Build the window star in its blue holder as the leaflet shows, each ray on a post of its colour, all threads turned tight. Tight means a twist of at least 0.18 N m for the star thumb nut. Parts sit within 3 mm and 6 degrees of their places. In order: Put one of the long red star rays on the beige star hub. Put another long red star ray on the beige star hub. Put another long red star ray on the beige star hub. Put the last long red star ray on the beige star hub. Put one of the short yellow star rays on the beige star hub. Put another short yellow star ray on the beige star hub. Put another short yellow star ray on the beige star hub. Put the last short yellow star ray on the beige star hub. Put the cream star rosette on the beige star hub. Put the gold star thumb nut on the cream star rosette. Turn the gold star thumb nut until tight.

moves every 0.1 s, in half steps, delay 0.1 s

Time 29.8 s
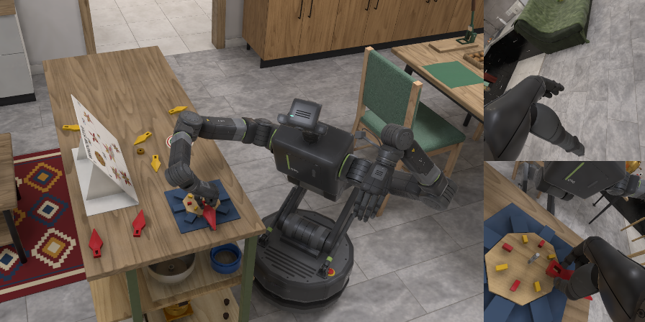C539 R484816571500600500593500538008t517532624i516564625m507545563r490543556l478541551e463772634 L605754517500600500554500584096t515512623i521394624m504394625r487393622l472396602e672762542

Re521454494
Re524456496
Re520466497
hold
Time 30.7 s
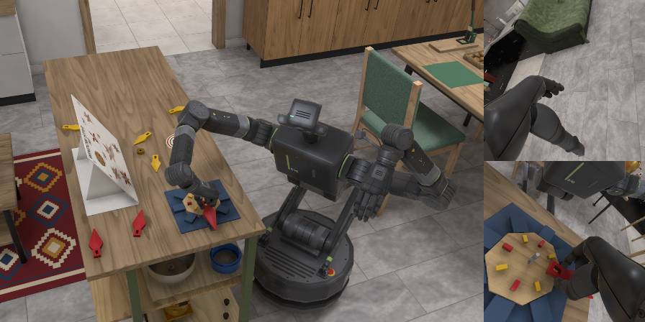C539 R484816571500600500593500538008t516532624i516564625m507545563r490543556l478541551e468761634 L605754517500600500554500584096t515512623i521394624m504394625r487393622l472396602e672762542

R500510500e493518493
R500510502e489522498
R499512504e488526498
R499512504
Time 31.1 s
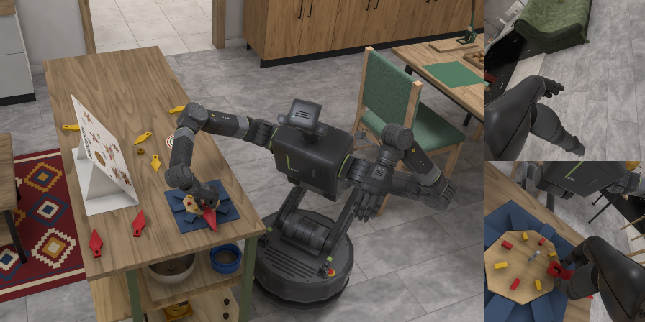C539 R484818571500600500593500537008t516532624i516564625m507545563r490543556l478541551e467763633 L605754517500600500554500584096t515512623i521394624m504394625r487393622l472396602e672762542

hold
hold
hold
R500500502
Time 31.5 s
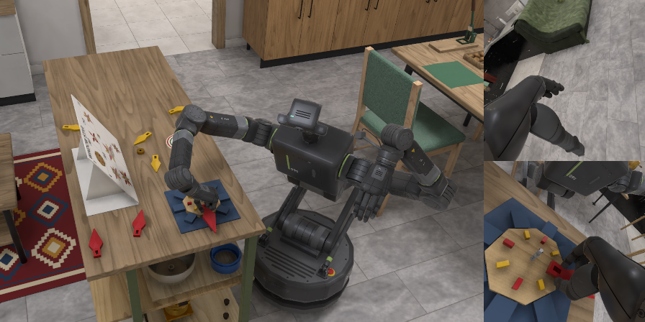C539 R484820571500600500593500537008t516532624i516564625m507545563r490543556l478541551e466765634 L605754517500600500554500584096t515512623i521394624m504394625r487393622l472396602e672762542

R498504502t502524491i504474490e495514495
Rt501509498i501491498e493518497
R499502504t500499500i499500500
R501502504t500499500i497501500
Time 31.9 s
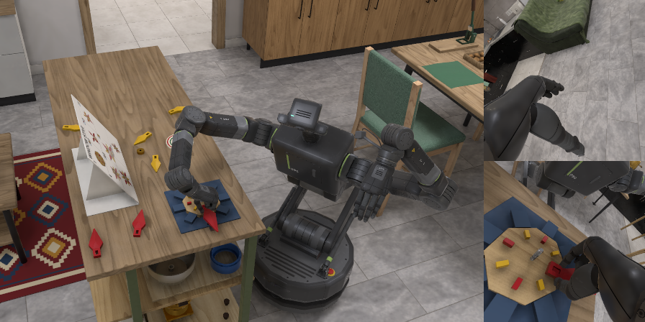C539 R484820571500600500593500537008t516531624i519564626m507545563r490543556l478541551e465767634 L605753517500600500554500584096t515512623i521394624m504394625r487393622l472396602e672762542

Rt500499500i499502500
Rt501499500i500502500
Rt500494500i500506500m500499502r500499501l500499501
Rt500488500i500512500m500499505r500500503
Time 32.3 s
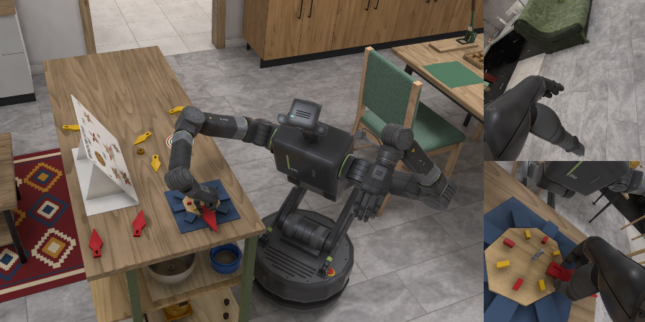C539 R484820571500600500593500537012t516529624i516566626m507545563r490543556l478541551e465767634 L605754517500600500554500584096t515512623i521394624m504394625r487393622l472396602e672762542

Rt499490500i499513500m500499506r500498506l501498505
Rt499494500i498512499m500500506r500499504l501499504
Rt499499500i498508499m500500506r500497504
R500488502i499503499m499500505r500498504l500500502
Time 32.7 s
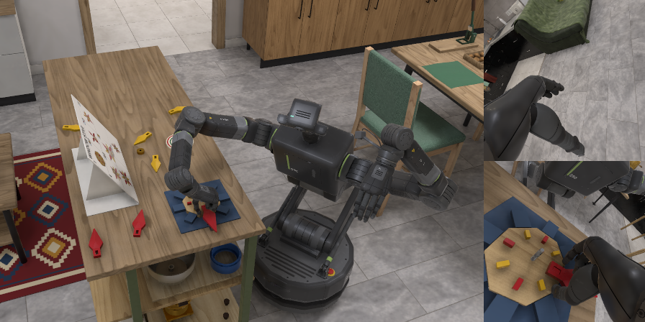C539 R484821571500600500593500537028t516518624i515579625m507544569r490541561l478539555e465767634 L605754517500600500554500584096t515512623i521394624m504394625r487393622l472396602e672762542

R500470502i500495501
R491454497498512500500i501493501m500500502l500500502
R477450494498536500500i501494501r500501501
R462458488500564500500r500501501l500500502e483512531
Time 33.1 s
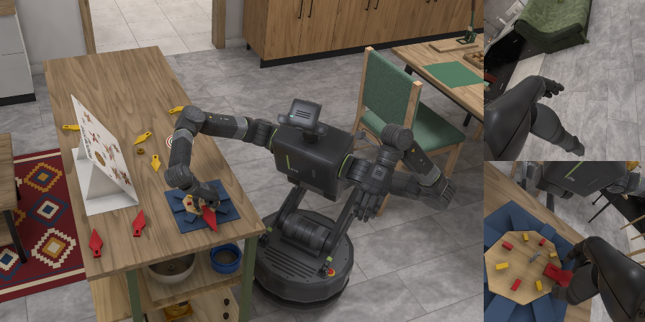C539 R483816571500600500594500535028t515519624i515578625m506544573r490539565l478539557e465766635 L605754517500600500554500584096t515512623i521394624m504394625r487393622l472396602e672762542

R451474484500582500500e474526541
R444486481500594500500i500499500e472530551
R442492481500596500500l501500501
R444492481498596500500
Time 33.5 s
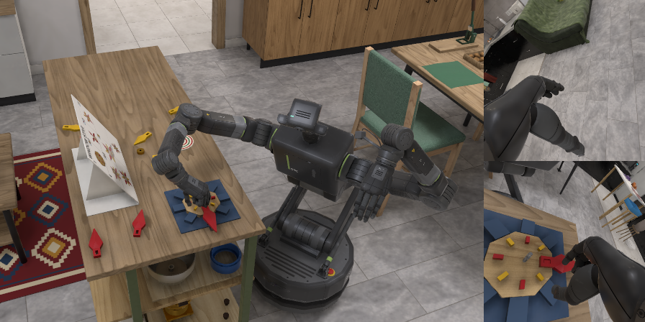C539 R474811567500600500599500485026t515519624i515575626m507544574r490540566l478539559e461769643 L605754517500600500554500584096t515512623i521394624m504394625r487393622l472396602e672762542

R446496481498596500500e491494556
R446498481498596500500e497486553
R444498481498596500500e497490545
R444498481498596500500e498494537
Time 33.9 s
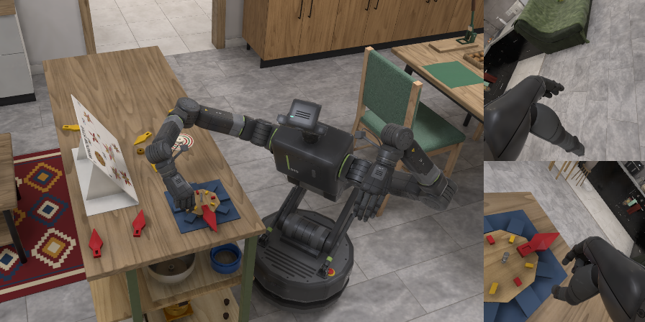C539 R463810563500600500569500427026t515519624i515575626m507544574r490540566l479539559e459769654 L605753517500600500554500584096t515512623i521394624m504394625r487393622l472396602e672762542

R444498479500598502500e500494526
R446498481500596502500e502492512
R446498481500594502500e504490499
R446498479498596502500e503494483
